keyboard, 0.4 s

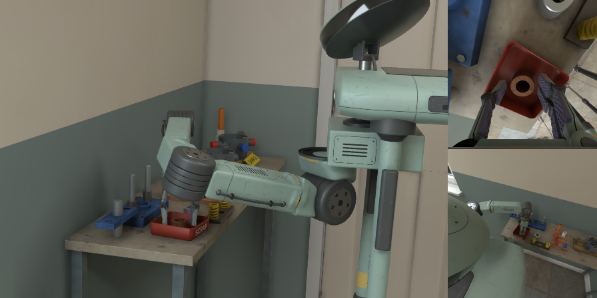R -93 562 1848, 1 100 -5, 99 -1 14, 60. Base. Camera 600, 1 20 98, 100 -4 0

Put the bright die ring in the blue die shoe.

> d4 r34 w19 q13
